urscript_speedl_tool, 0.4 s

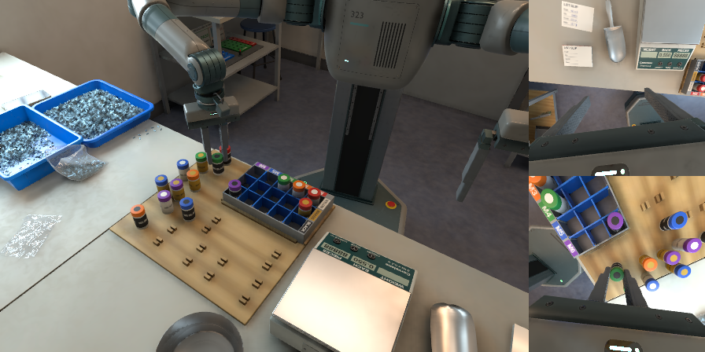R -129 612 761, 0 100 0, -95 0 -32, 31. L 419 452 434, 0 100 0, -93 0 36, 128. Base. Camera 689, 0 67 75, 100 0 0

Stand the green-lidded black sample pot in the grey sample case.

speedl(in_tool([0.163, -0.066, -0.126, 0.00, 0.01, 0.16]), a=5) # right
rq_move(214) # right
speedl(in_tool([-0.001, 0.001, -0.001, 0.00, 0.00, 0.00]), a=5) # left
rq_move(0) # left
set_base([0.000, 0.000, 0.000])
